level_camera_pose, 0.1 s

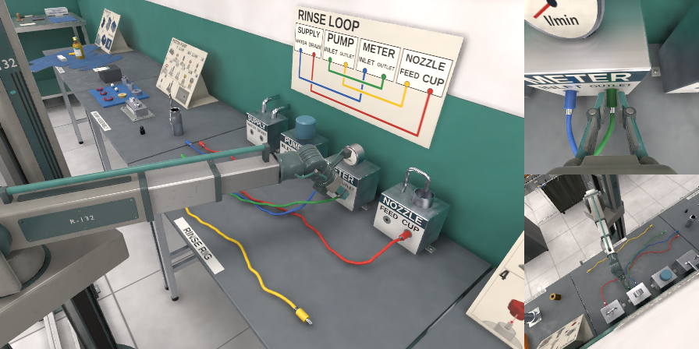R 249 659 863, 53 75 38, 59 -1 -81, 16. Base. Camera 726, 0 56 83, 100 0 0
R562665466553575538559499419016 B500500500

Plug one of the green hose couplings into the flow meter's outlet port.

R562665466553575539559499419030
